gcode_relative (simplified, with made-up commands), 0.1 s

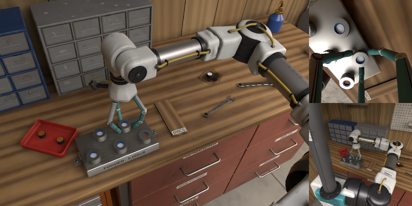R 554 63 51, 0 0 -100, 37 -93 0, 44, tips 0 -28 199, 26 12 199, -23 17 199. Camera 64 313 725, 56 -42 -72, -57 -82 4

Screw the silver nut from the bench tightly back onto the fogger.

G91 G1 X0.0 Y0.0 Z0.0 A0.0 B0.0 C0.0 S46.9
M100 (thumb) 0.0 -1.1 0.0
M100 (middle) 0.0 -1.1 0.0
